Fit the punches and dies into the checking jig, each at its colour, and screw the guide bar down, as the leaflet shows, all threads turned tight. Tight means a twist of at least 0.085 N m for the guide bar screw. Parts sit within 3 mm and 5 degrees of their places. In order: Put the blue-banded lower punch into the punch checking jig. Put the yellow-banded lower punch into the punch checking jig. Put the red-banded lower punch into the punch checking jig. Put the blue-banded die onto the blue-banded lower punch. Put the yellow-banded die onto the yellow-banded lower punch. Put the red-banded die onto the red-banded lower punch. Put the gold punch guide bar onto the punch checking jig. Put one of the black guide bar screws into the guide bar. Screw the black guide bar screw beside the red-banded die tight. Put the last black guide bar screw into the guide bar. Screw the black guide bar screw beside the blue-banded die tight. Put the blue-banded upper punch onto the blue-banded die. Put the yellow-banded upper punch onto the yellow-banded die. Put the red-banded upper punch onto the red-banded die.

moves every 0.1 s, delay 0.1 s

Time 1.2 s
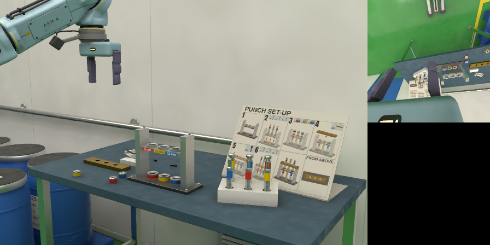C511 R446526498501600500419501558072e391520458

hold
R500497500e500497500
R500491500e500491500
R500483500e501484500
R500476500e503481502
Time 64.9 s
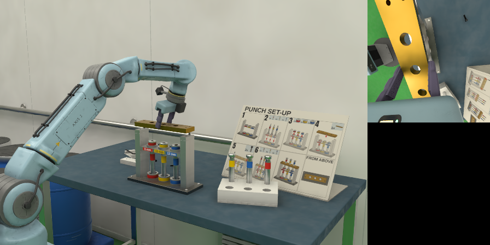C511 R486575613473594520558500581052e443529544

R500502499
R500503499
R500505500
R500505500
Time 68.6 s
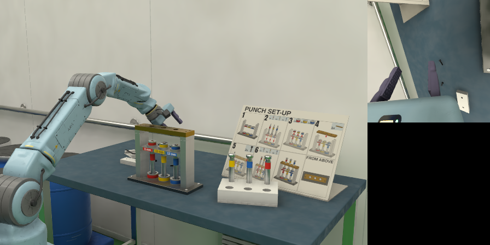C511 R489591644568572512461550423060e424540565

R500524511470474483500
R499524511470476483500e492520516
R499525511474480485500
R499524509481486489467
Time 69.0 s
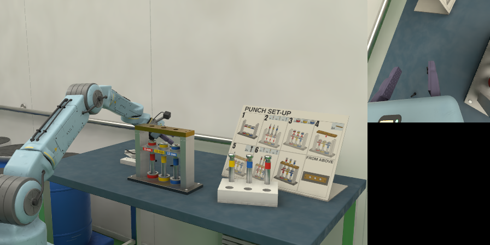C511 R489601649579560511500518402060e421547570

R498524508490492494500
R498523508
R499521507
R498520507
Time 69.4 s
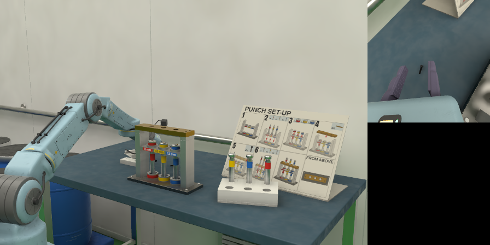C511 R488611653584553512515500401038e420555575

R498517505
R498513503
R499507502
hold
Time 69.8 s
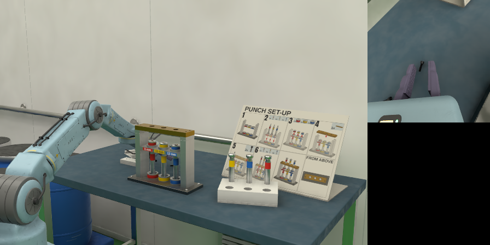C511 R487618655584553512515500401027e419561577

hold
hold
R505509507
R510518513
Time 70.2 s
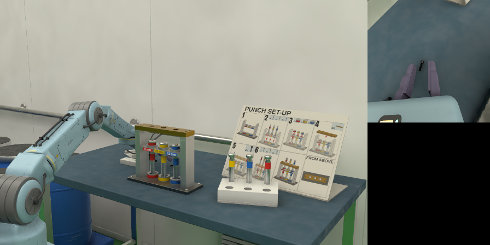C511 R488619656584553513515500401027e420561578

R508519510
R503511504
R501506501
R500505501
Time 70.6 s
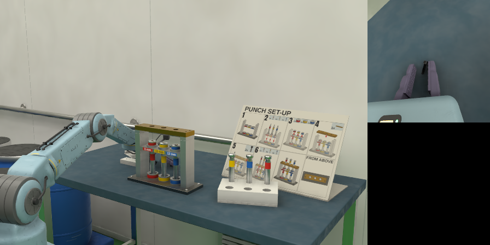C511 R490626659584553512515500401027e422571580

R500501500
R500501500
hold
R500501500500500500473
hold
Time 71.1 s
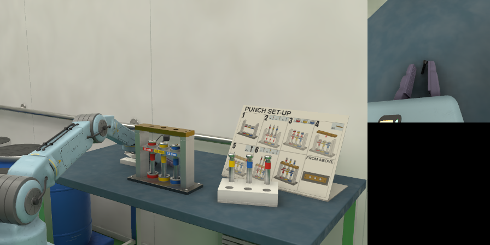C511 R490626659584553513515500401027e422572580

hold
hold
hold
hold
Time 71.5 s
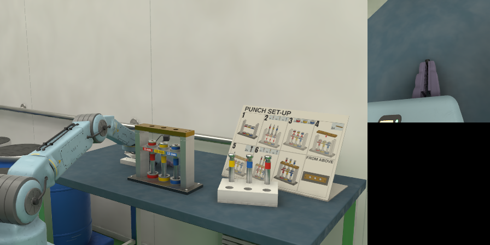C511 R490626659584553513515500401004e422572580

hold
hold
R498493500
R496486500502501502500
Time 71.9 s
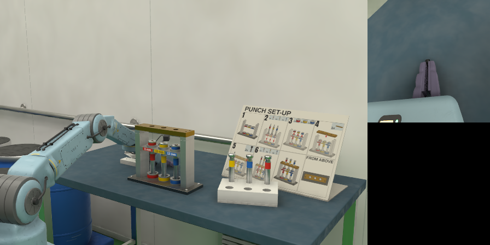C511 R490626659584553513515500401003e422572580

R489483503514509509500
R482487506527517516500
R476489510532520519500
R471492511533521521500
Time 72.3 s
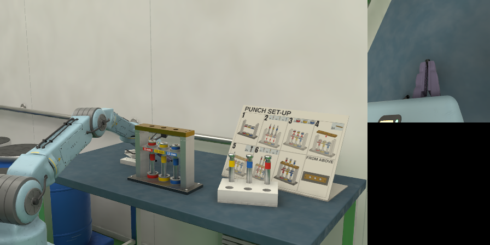C511 R483620661575564516492533406003e422565578

R468495510532523521500
R467497508530524522500
R465498506528526523500
R466498502526527524500
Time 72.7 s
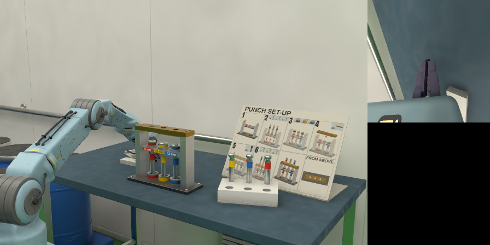C511 R469618665558578525447559439003e421557576

R466499497526527525500e504474486
R469500491524527525500
R470501486521528526500
R469501483518529528500
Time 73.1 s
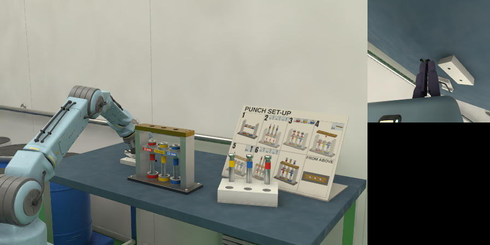C511 R454618662538586535411544489003e422545569

R472501480517530529500
R474502478516530529500
R474502476514530530500
R476501475511529530500
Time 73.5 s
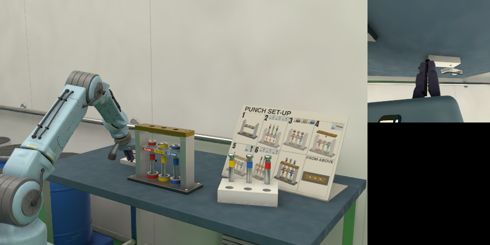C511 R443619652517588544407499537003e424534559

R479502475509529531500
R482502474507530533500
R485503474506529533500
R488502475504528533500
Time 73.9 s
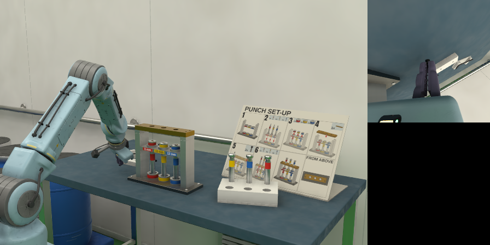C511 R434620641495586552444455569003e432527550

R492503476502527534500
R496502477500527536500
R500502480498526537500
R503503482498525537500
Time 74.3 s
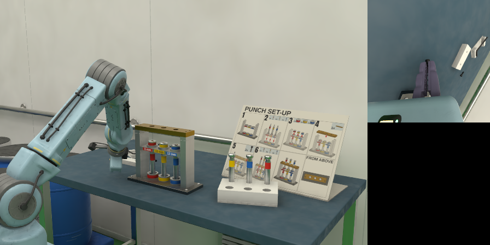C511 R432621631475578558505441581003e450530538

R505504485495524537500
R507504486492522537500
R507504489491521538500
R508504491491520537500e539536478
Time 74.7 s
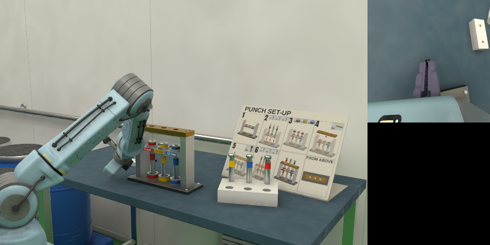C511 R434623626458567561553463576003e464538531

R508504493493516531500e532533481
R507504494495512523500e523526485
R503505497497507513500
R501507499
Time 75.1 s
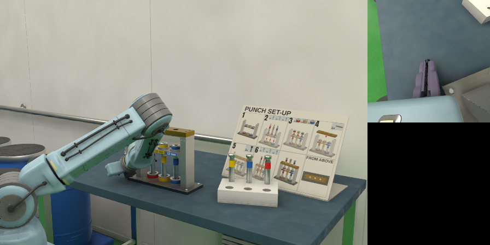C511 R437625623447553566578500563003e479552522

R500506500
R501504500
hold
hold
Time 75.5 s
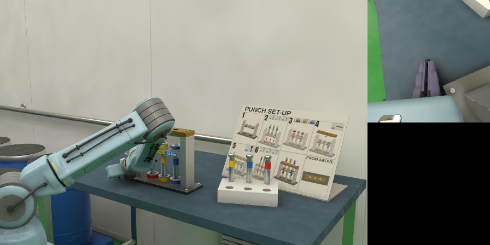C511 R437626623447553566578500563003e480554523

hold
R500500500500500500512
hold
hold
hold
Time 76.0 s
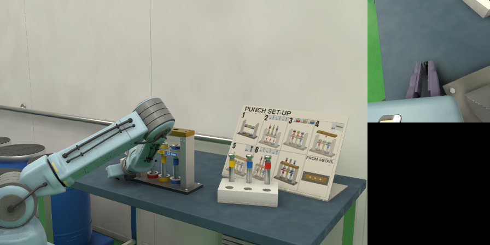C511 R437626623447553566578500563017e480554523

hold
hold
hold
hold
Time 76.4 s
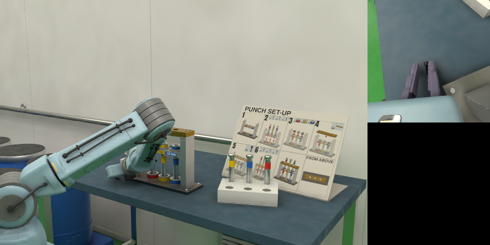C511 R437626623447553566578500563018e480554523

R501491501
R502484502500498498500
R500484500502490484500
R498490498504481470500
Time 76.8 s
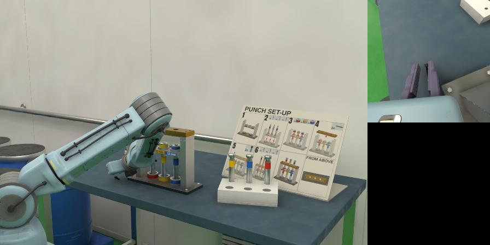C511 R438622623447555565576497565018e478550523

R494493496504476464500
R494497495503475464500
R493498496501472465500
R493499496499469467500
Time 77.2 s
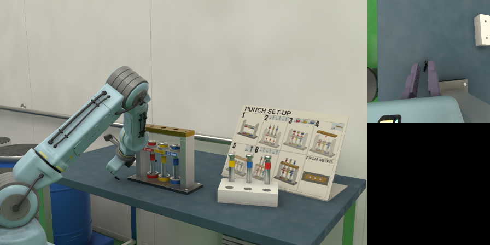C511 R435619621463578550529459586018e456529531

R494500497498467469500
R496500498497467470500
R496501499495466471500
R497501499492464474500
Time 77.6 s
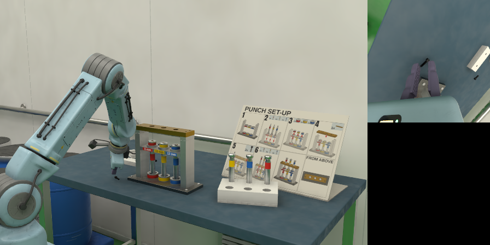C511 R433619620479591535474461588018e443524537

R498502500490463476500e477501518
R498501500489463477500
R498501500487463480500
R498501501484462482500
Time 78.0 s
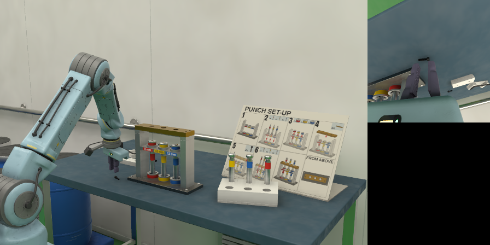C511 R432619620502599512417495556018e430523546

R499502501482462484500
R498501501481461486500
R499501500478462489500
R500501501476463490507
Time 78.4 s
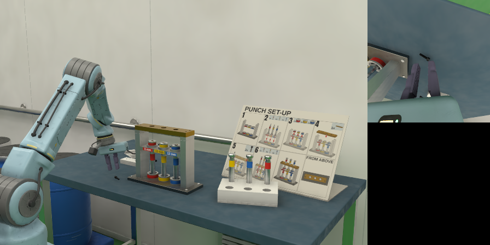C511 R432619620523597490403523500018e423528555

R499500501475464492500
R499499501473466494500
R500499501471467497500
R500500501471469498500
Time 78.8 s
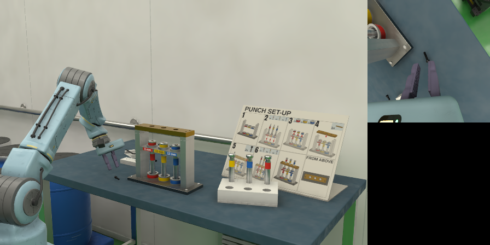C511 R432619621540587473417522449018e417534562

R500499500475474499500
R499499500480480499500
R501499500489489500500
R500500500496496500500
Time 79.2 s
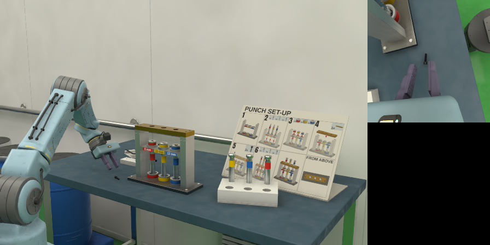C511 R432618621554575461441501419025e410541569

hold
hold
R505511498500502500500
R509520497500503500500
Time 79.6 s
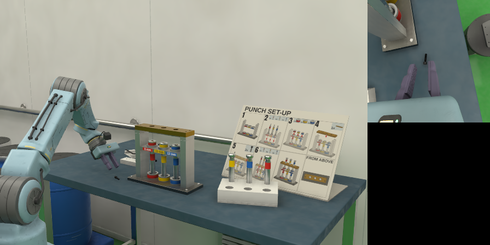C511 R432619621554574461442500419025e409541569

R507520498
R502512500
R501508501
R501504501
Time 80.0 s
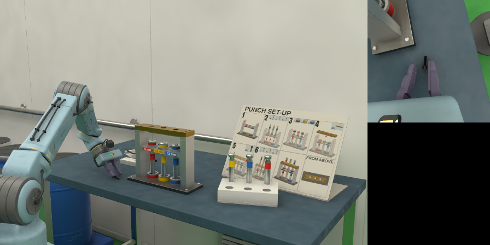C511 R434627620553574460440500420025e411546572

hold
R500501500
R500501500500500500475
R500500500
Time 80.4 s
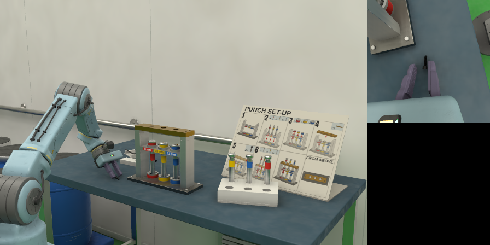C511 R434627620553574460440500420025e411546572

hold
hold
hold
hold
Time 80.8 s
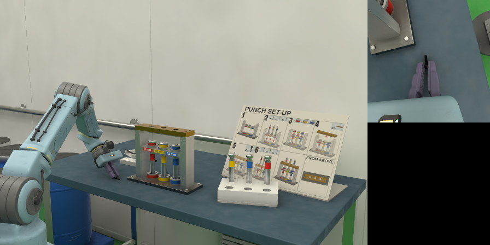C511 R434627620553574460440500420009e411546572

hold
hold
R500490500e503496497
R500480500502501501500
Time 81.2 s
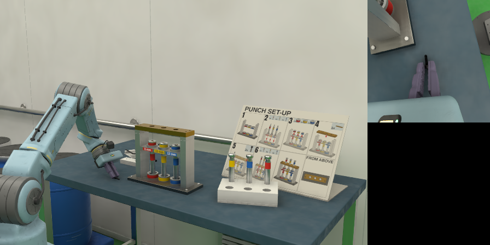C511 R434627620553574459440500420009e411546572

R502473501511506504500
R503469502519512507500
R507464503524515509500
R508461503525515509500
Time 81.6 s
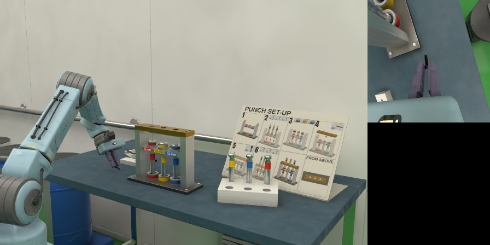C511 R436612621541587473428512431009e418533561

R510459503525514509500
R511457503525514509500
R512457503525514510500
R513457503525515510500
